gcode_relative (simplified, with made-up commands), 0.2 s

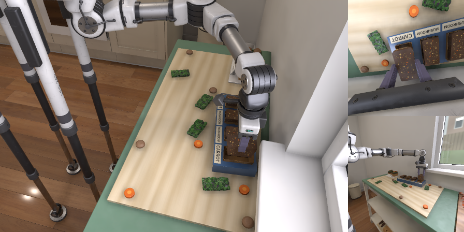R 723 -329 924, 1 0 -100, 12 99 0, 45. Base. Camera 547 -847 1545, -3 70 -71, 100 4 0

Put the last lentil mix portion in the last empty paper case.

G91 G1 X0.0 Y0.2 Z-21.8 A0.0 B0.0 C0.0 S43.8
